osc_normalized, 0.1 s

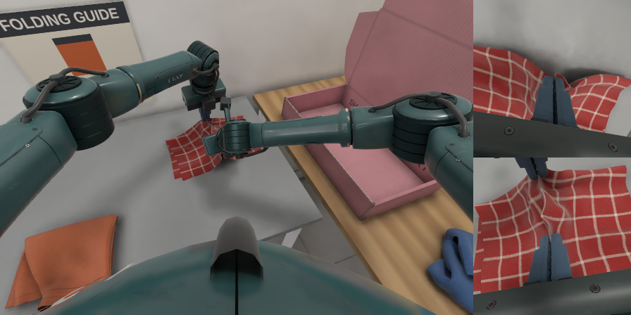R 567 55 836, 63 28 -72, 42 -91 1, 2. L 656 97 858, 21 9 -97, 43 -90 1, 2. Base. Head 0 50. Camera 106 0 1313, 64 0 -76, 0 -100 0

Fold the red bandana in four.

[0.000, 0.000, -0.005, 0.000, 0.000, 0.000, 1.00, 0.000, 0.000, -0.008, 0.000, 0.000, 0.000, 1.00, 0.000, 0.000, 0.000, 0.000, 0.000]
